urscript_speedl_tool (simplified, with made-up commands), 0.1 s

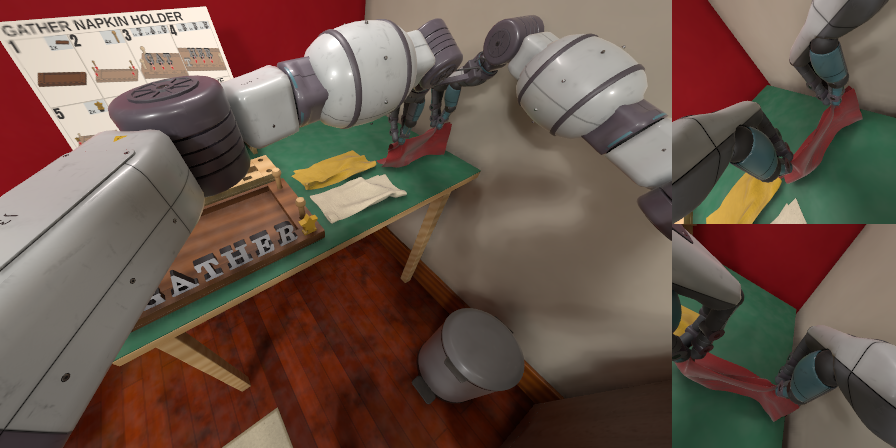R 315 347 738, 0 100 0, -40 1 92, 0, tips 21 47 154, 30 62 155, 6 61 154. L 188 349 654, 1 100 0, 13 0 -99, 0, tips 20 -46 154, 30 -61 155, 6 -57 153. Base. Camera 457, 0 75 67, 100 0 0

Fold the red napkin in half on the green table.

right: speedl(in_tool([-0.010, -0.069, 0.045, 0.00, 0.00, 0.00]), a=5)
right: rq_move(255)
right: set_thumb([0.000, 0.000, 0.000])
right: set_index([0.000, 0.000, 0.000])
right: set_middle([0.000, 0.000, 0.000])
left: speedl(in_tool([0.028, 0.063, 0.048, 0.00, 0.00, 0.00]), a=5)
left: rq_move(255)
left: set_thumb([0.000, 0.000, 0.000])
left: set_index([0.000, 0.000, 0.000])
left: set_middle([0.000, 0.000, 0.000])
set_base([0.000, 0.000, 0.00])
